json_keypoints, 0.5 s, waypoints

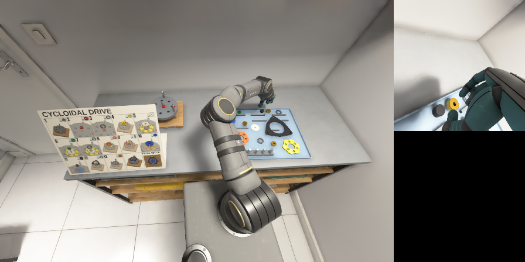R 553 -273 63, 0 -1 -100, 35 -94 1, 15, tips 14 20 91, 14 59 92, 6 36 62. Base. Head -6 57. Camera 10 151 690, 55 -6 -83, -10 -99 0
{"arm": {"points": [552.3, -271.2, 183.0, 546.4, -256.4, 62.8, 558.8, -289.2, 63.3], "thumb": [14.3, 20.1, 90.8], "index": [14.0, 59.2, 92.1], "middle": [5.5, 36.3, 62.0]}, "base": [0.0, 0.0, 0.000], "head": [-0.103, 0.987]}

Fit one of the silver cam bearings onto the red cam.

{"arm": {"points": [539.6, -372.2, 152.1, 540.2, -355.7, 31.9, 539.2, -390.9, 32.3], "thumb": [14.3, 20.0, 90.8], "index": [14.0, 59.2, 92.0], "middle": [5.5, 37.1, 61.2]}, "base": [0.1, -0.1, 0.000]}
